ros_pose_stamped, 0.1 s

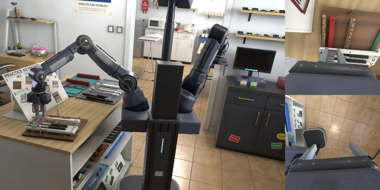R 286 -425 1108, 0 0 -100, 0 -100 0, 110. L -130 673 934, 1 0 -100, -13 -99 0, 27. Base. Camera -1364 231 1544, 93 -8 -35, -6 -100 8
right_pose: {position: {x: 0.2856, y: -0.4253, z: 1.1082}, orientation: {x: -1.000, y: 0.000, z: 0.000, w: 0.000}}
right_gripper: {position: 0.1100}
left_pose: {position: {x: -0.1301, y: 0.6728, z: 0.9341}, orientation: {x: -0.998, y: 0.067, z: -0.003, w: 0.000}}
left_gripper: {position: 0.0273}
base: {forward: 0.0000, left: 0.0000, turn_left: 0.000}

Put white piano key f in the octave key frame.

right_pose: {position: {x: 0.2854, y: -0.4253, z: 1.1083}, orientation: {x: -1.000, y: 0.000, z: 0.001, w: 0.001}}
left_pose: {position: {x: -0.1293, y: 0.6722, z: 0.9335}, orientation: {x: -0.998, y: 0.067, z: -0.002, w: -0.001}}
left_gripper: {position: 0.0003}
